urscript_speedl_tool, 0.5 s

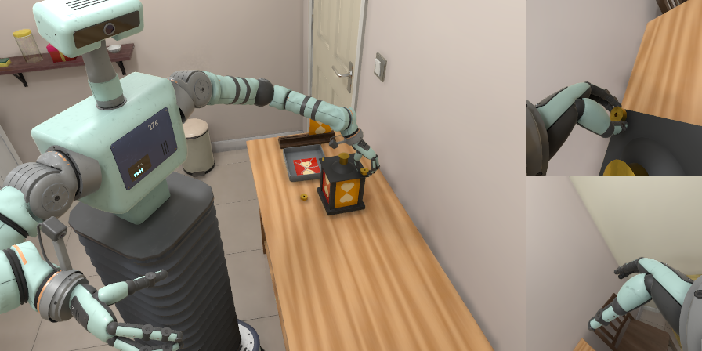R -149 426 270, 90 27 35, 36 -1 -93, 81, tips 13 -10 103, 18 89 104, 3 90 105. L 294 833 1018, -1 100 1, -89 -1 46, 21, tips 13 -23 104, 20 -57 105, 6 -57 104. Base. Camera 1008, -4 63 77, 100 6 0

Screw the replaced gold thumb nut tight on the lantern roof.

speedl(in_tool([0.000, 0.001, 0.001, 0.00, 0.00, 0.00]), a=5) # right
rq_move(0) # right
set_thumb([0.000, 0.000, 0.000]) # right
set_index([0.000, 0.000, 0.000]) # right
set_middle([0.000, 0.000, 0.000]) # right
speedl(in_tool([-0.001, 0.000, 0.000, 0.01, -0.01, 1.53]), a=5) # left
rq_move(235) # left
set_thumb([0.000, 0.000, 0.000]) # left
set_index([0.000, 0.000, 0.000]) # left
set_middle([0.000, 0.000, 0.000]) # left
set_base([0.000, 0.000, 0.000])
